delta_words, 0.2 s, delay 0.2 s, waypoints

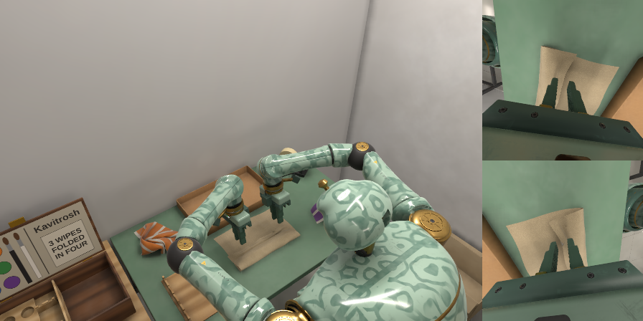R 91 1019 916, 11 98 -17, 57 -20 -80, 20. L -40 1021 829, 13 98 -16, -57 21 80, 20. Base. Camera 1087, -2 64 77, 100 4 0

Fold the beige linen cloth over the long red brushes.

R right 2 down 4 near 9 tipaway 2 tipleft 2 open 34 L right 8 down 4 near 6 tipaway 2 tipleft 2 open 34 B500500500
